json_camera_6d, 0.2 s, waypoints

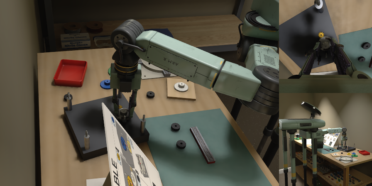R -47 46 954, -7 77 63, 100 4 7, 30. Base. Camera 703, 7 -77 -63
{"arm": {"position": [-0.047, 0.046, 0.954], "rotation": [-0.033, -0.633, 0.773, 0.997, 0.036, 0.072], "gripper": 0.030}, "base": [0.000, 0.000, 0.000]}

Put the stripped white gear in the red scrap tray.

{"arm": {"position": [-0.048, 0.048, 0.956], "rotation": [-0.033, -0.633, 0.773, 0.997, 0.036, 0.072], "gripper": 0.030}, "base": [0.000, 0.000, 0.000]}
